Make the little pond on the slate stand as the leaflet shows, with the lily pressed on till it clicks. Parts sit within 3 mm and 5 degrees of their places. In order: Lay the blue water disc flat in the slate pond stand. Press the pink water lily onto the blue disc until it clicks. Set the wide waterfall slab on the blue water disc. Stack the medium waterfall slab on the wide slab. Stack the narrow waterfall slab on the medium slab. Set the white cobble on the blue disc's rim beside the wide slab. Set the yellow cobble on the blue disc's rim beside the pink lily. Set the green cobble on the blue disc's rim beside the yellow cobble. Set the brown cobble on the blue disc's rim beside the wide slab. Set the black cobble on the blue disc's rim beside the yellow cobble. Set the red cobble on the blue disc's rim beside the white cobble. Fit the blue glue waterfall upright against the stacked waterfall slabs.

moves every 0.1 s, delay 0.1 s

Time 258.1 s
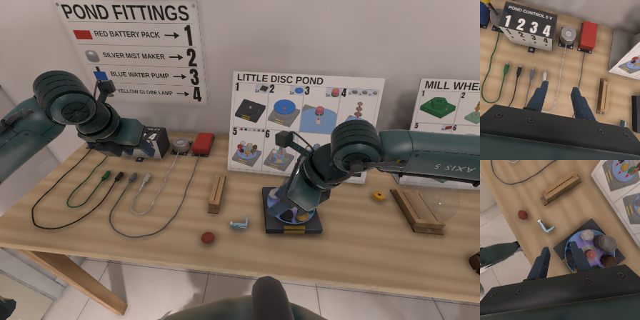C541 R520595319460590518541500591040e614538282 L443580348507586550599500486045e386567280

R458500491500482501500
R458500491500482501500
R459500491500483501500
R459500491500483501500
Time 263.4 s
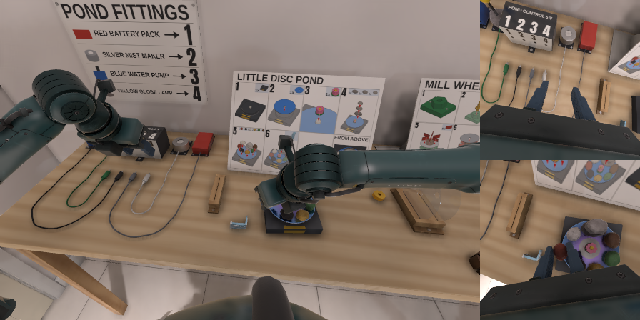C541 R521601328483588544593500535026e604543290 L443580348507586550599500486045e386567280

R506499502500505500500
hold
R499500500
hold
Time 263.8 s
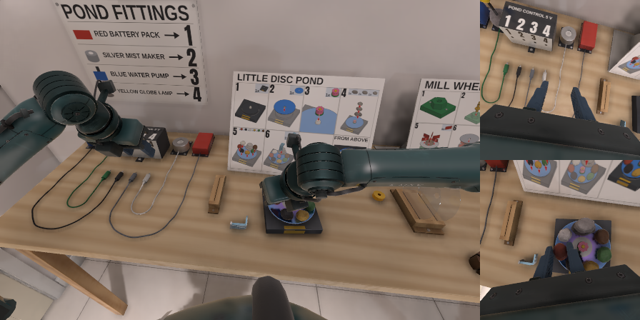C541 R524601329487588545596500527026e605542289 L443580348507586550599500486045e386567280

hold
hold
R500507500500499500500
R500514500500498500500
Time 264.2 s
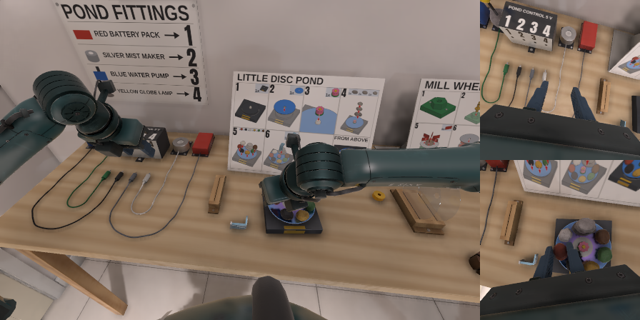C541 R524601329487588545596500527026e605542290 L443580348507586550599500486045e386567280

R500514500
R500510500
hold
R500502500500500500510
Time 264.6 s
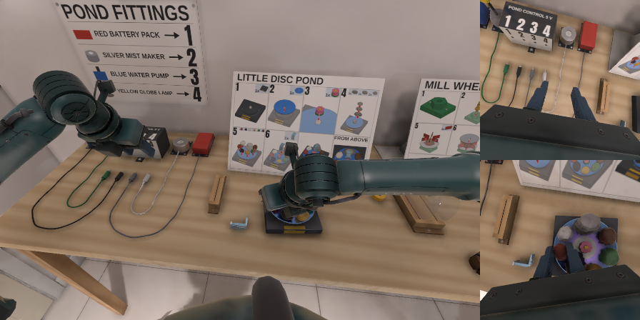C541 R524606329486588545596500529026e605545289 L443580348507586550599500486045e386567280

R500500500500500500508
hold
hold
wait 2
R500488500 L504502498498497499480
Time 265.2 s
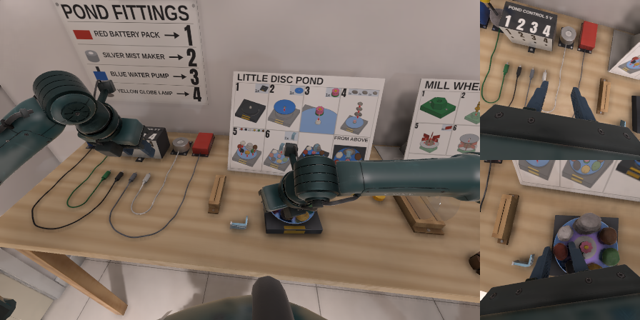C541 R524607329486588545596500529034e605546289 L443580348507586550599500486045e386567280

R503476500 L508505495495493497500
R521475501500503500500 L512507492493490495500
R540480502501507500511 L515508490492488494500
R550484502501508500500e534488469 L518509489491486494500e510501512
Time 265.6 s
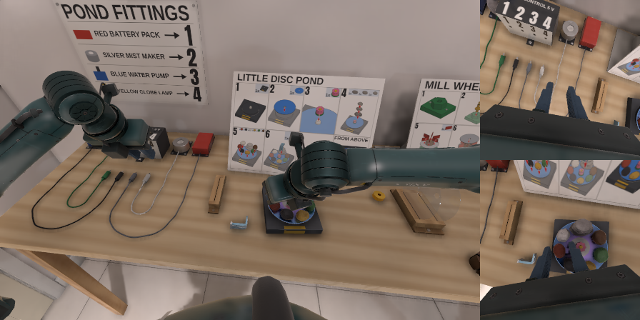C541 R528599329487588545596500527034e608542287 L446582346506589545600495496025e389569283

R553485503501508500500 L518509489491486494500e506495511
R553486503500509500500 L517509489491486493500e506496510
R554486503500509500500 L517509488490486493500e506497509
R554485503501509500500 L518509489490486493500e506497508
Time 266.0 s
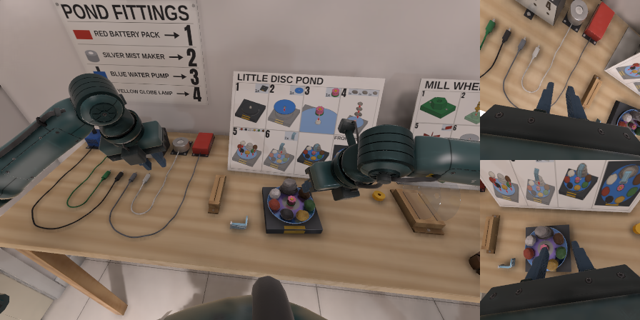C541 R550592330493588548599500514045e623537272 L454586341507594534597486518025e392568288

R553486503501509499500 L518509489491486493500e505497507
R552487503501509499500 L518509489491485493500e505497507
R549487502501508500500 L518508489491486493500e505498506
R539489502501507500500 L518509489491486493500e507502505
